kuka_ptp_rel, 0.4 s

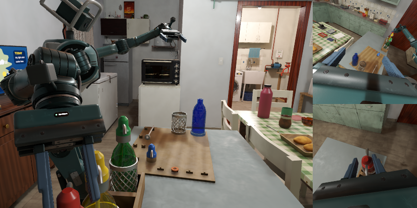R joints 112 124 -83 61 -125 63 17, 25 -916 243, 10 -69 -71, -99 -14 0, 42. L joints 104 13 -71 38 -39 80 -59, 596 -9 499, -4 -93 -37, -100 4 0, 110. Torso joints 481. Base. Camera 37 -1167 421, 35 91 -23, 93 -36 2

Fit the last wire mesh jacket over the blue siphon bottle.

R: PTP_REL {A1 -1.78, A2 1.87, A3 1.75, A4 6.31, A5 -0.27, A6 4.01, A7 3.50}
R: GRIP(81.6)
L: PTP_REL {A1 -0.01, A2 -0.01, A3 0.01, A4 -0.09, A5 0.01, A6 0.05, A7 -0.05}
